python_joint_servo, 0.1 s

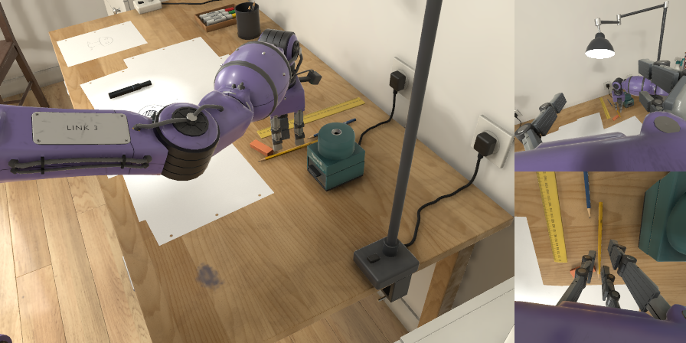R joints 64 63 -21 56 64 -83 -124, 667 -509 56, 11 0 -99, -85 -52 -9, 19. L joints 79 34 -13 137 -131 69 28, 508 -111 533, 51 -86 -7, -86 -51 2, 128. Torso joints 417. Camera -174 -791 768, 67 29 -68, 33 -94 -8
right.servo_j([1.111, 1.097, -0.375, 0.981, 1.122, -1.456, -2.167])
right.gripper.move(0.019)
left.servo_j([1.374, 0.590, -0.231, 2.390, -2.282, 1.206, 0.489])
left.gripper.move(0.128)
torso.move(0.417)

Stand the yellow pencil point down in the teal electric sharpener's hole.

right.servo_j([1.221, 1.041, -0.442, 0.791, 1.103, -1.478, -2.372])
left.servo_j([1.373, 0.590, -0.230, 2.390, -2.280, 1.205, 0.487])
